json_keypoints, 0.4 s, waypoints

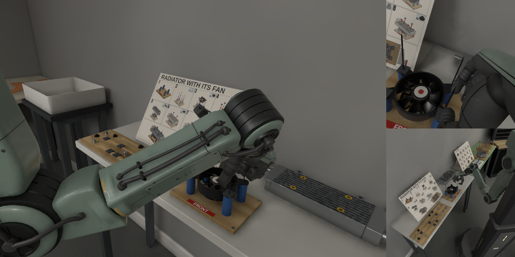R 458 267 113, -26 22 -94, 64 77 0, 16, tips 23 32 128, 23 81 131, 8 52 89, -13 48 80. Base. Camera 384 -228 445, -5 92 -39, 100 7 4
{"arm": {"points": [488.9, 241.4, 226.0, 446.8, 253.5, 112.9, 469.8, 281.3, 113.0], "thumb": [22.6, 31.7, 128.5], "index": [22.8, 81.2, 130.6], "middle": [8.3, 52.4, 89.0], "ring": [-13.4, 48.3, 79.5]}, "base": [0.0, 0.0, 0.000]}

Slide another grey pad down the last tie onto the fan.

{"arm": {"points": [455.3, 268.9, 288.5, 412.2, 280.4, 175.6, 435.6, 308.8, 175.6], "thumb": [22.7, 31.8, 128.5], "index": [23.0, 80.4, 130.7], "middle": [8.3, 52.4, 89.2], "ring": [-13.4, 49.1, 78.1]}, "base": [-0.2, 0.0, 0.000]}
